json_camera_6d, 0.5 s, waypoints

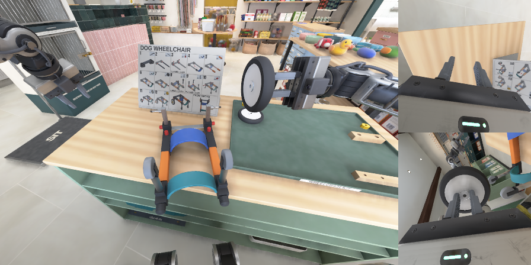R 147 -107 311, -99 7 -8, 3 88 48, 23. L -422 -116 477, -14 40 90, 52 -75 42, 46. Base. Head -7 43. Camera 405, 0 -73 -69
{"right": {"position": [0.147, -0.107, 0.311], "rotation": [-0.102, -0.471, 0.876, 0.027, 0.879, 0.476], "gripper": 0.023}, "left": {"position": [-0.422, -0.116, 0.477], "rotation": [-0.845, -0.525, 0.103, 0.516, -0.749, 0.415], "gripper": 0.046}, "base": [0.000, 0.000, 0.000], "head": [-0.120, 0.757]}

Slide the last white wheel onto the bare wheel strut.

{"right": {"position": [0.148, -0.107, 0.310], "rotation": [-0.102, -0.471, 0.876, 0.026, 0.879, 0.476], "gripper": 0.000}, "left": {"position": [-0.421, -0.117, 0.478], "rotation": [-0.844, -0.526, 0.103, 0.517, -0.748, 0.416], "gripper": 0.046}, "base": [0.000, 0.000, -0.131], "head": [-0.120, 0.757]}
